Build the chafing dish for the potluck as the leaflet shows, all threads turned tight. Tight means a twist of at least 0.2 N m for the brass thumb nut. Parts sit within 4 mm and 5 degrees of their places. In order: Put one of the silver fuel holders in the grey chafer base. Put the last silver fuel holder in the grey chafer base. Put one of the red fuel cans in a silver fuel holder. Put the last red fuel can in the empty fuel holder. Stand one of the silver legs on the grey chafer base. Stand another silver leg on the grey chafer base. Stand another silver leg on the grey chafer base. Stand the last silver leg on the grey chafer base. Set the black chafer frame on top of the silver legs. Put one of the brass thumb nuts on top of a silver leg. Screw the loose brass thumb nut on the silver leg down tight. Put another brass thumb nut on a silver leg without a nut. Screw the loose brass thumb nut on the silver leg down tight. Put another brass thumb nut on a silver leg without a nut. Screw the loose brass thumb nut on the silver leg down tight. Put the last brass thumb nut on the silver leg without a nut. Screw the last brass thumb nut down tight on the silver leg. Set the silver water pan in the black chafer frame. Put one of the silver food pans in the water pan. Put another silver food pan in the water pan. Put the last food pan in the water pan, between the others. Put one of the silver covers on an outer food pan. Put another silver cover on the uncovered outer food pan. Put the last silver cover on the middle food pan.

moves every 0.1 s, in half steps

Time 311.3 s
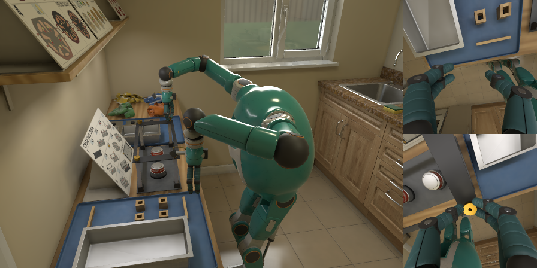C526 R453646609500600500525500597016t500481645i512512646m488517646e499586667 L492642454500600500510500599057t500538645i512463647m488463647e555590414

R497500500500610500500
R497500500500610500500
R497500500500610500500e502494499
R497500500500610500500
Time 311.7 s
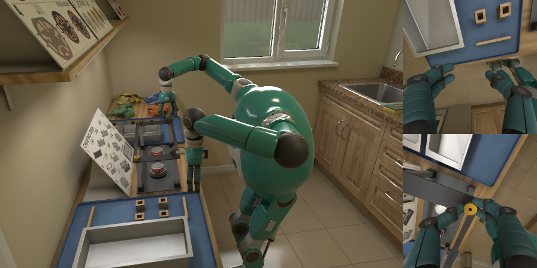C526 R452646609500600501588500547016t500481645i512513646m488517646e500585667 L492642454500600500510501599057t500538645i512463647m488463647e555590414

R497500500498610501500
R500502500500608500500e504494502
R498500501500608500500
R498500501500610500500
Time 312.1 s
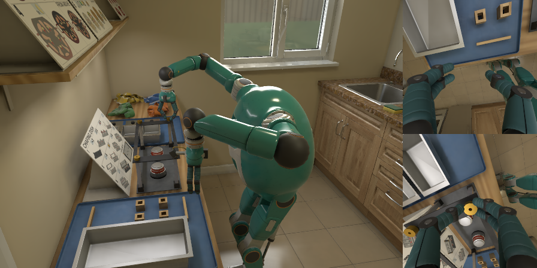C526 R453646609500600501595500468016t500482645i512513646m488517646e500584667 L492642454500600500510500599057t500538645i512463647m488463647e555590414

R498500501500610500500e506488501
R498500501500610500500i500496499m500488496
R498500501500610500500
R498500501500610500500
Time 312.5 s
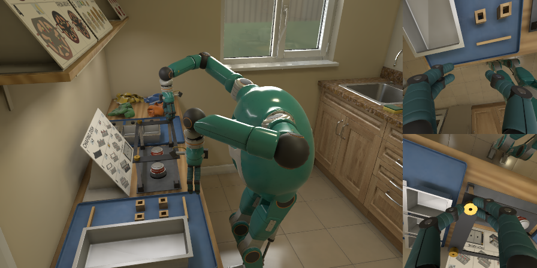C526 R453646609500600501541500409016t500482645i512513646m488517646e501582666 L492642454500600500510500599057t500538645i512463647m488463647e555590414

R497500503500610500500
R498500501500608500500
R498500501500602500500e506490501
R498502504500564500500
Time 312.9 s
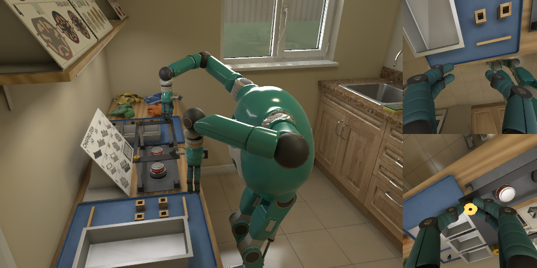C526 R453646609501600500468500405016t500482645i512513646m488517646e501581666 L492642454500600500510500599057t500538645i512463647m488463647e555590414

R498502504500524500500
hold
hold
R498500501t500506498i500497499m500491497
R497500503500498500500t500502499i500499499m500497499
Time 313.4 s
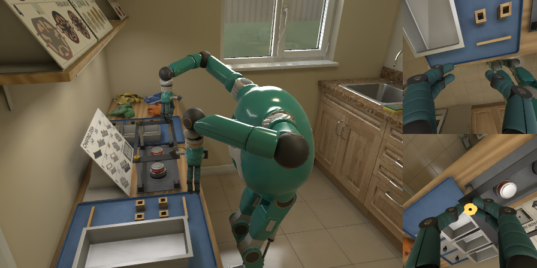C526 R453646609501600500463500407016t500481645i512513646m488517646e501581666 L492642454500600500510500599057t500538645i512463647m488463647e555590414

R497500503500496500500t500499500i500501500m500501500
R498500501501490502500t500498500i500502500m500502500
R497500503501454502500t500497500i500504500m500503500
R497502503500414500500t500497500i500504500m500504500
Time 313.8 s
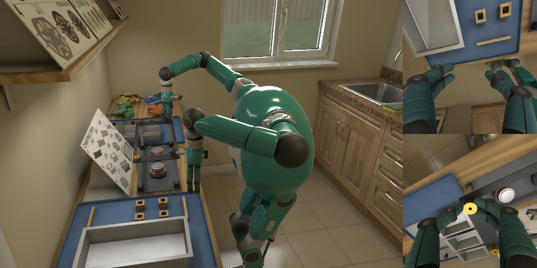C526 R453646609500600500487500401022t500479645i512516646m488519646e501581666 L492642454500600500510500599057t500538645i512463647m488463647e555590414

R498502501500394500500t500497500i500503500m500503500
R500500500501390502500t500499500i500502500
R499500498501388502500t500501500e499498498
R499500498500388500500t500501500i500504500
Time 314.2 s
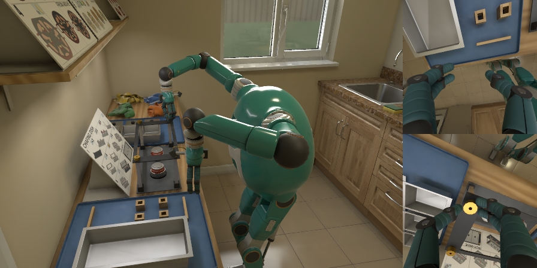C526 R452646609500600500564500423026t500477645i512519646m488522646e501582666 L492642454500600500510500599057t500538645i512463647m488463647e555590414

R499500498500390500500t500499500m500501500
R500500500500390500500
R500500500501388502500i500502500
R499500498501388502500
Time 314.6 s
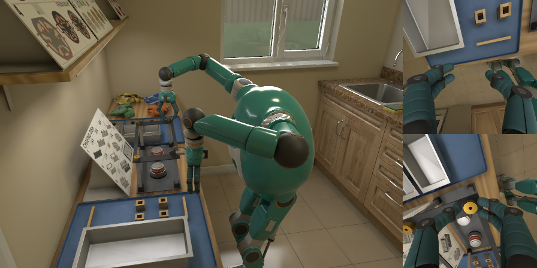C526 R452646609500600501600500496029t500476645i512522646m488523646e500584667 L492642454500600500510500599057t500538645i512463647m488463647e555590414

R500500497500388500500e501500502
R502500499500390500500
R500500500500390500500
R500502500500388500500
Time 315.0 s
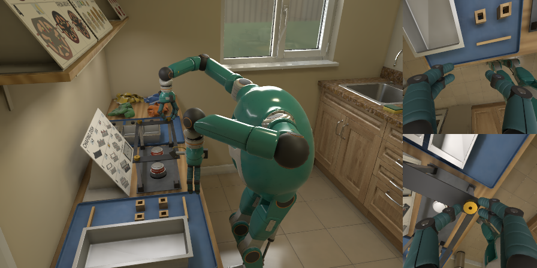C526 R453646609500600500570500571030t500476645i512523646m488523646e500585667 L492642454500600500510500599057t500538645i512463647m488463647e555590414

R502500499498388501500
R502500499500390503500e501502502
R500500500501390502500
R502500499501388502500
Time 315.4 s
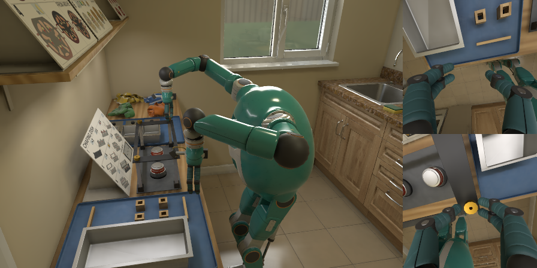C526 R453646609500600500494500600030t500476645i512523646m488523646e500586667 L492642454500600500510500599057t500538645i512463647m488463647e555590414

R503500500500388500500
R501500502500388500500e501500502
R501500502500390500500
R501498502500390500500
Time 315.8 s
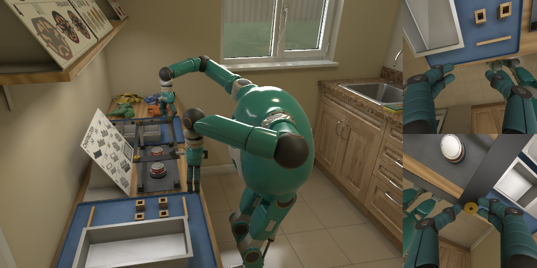C526 R453646609500600500422500563030t500476645i512523646m488523646e500587668 L492642454500600500510500599057t500538645i512463647m488463647e555590414

R501498502500388500500
R500502500501388502500
R498502501501390502500e500500500
R500500503500390500500
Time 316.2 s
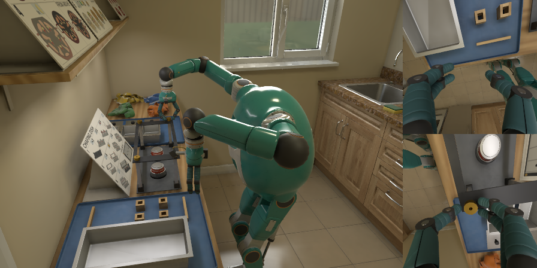C526 R453646609500600500401500484030t500476645i512523646m488523646e499588668 L492642454500600500510500599057t500538645i512463647m488463647e555590414

R501498502500390500500
R501502502500396500500
R498500501500434500500
R497500500500476500500
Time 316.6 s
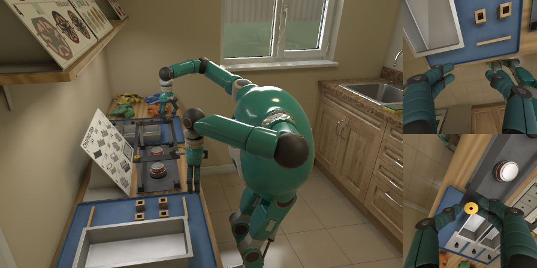C526 R453646610500600500427500431030t500476645i512523646m488523646e499590668 L492642454500600500510500599057t500538645i512463647m488463647e555590414

hold
hold
Rt500503500i500497500m500497500
R498500501500502500500t500504500i500496500m500496500
Rm500496500
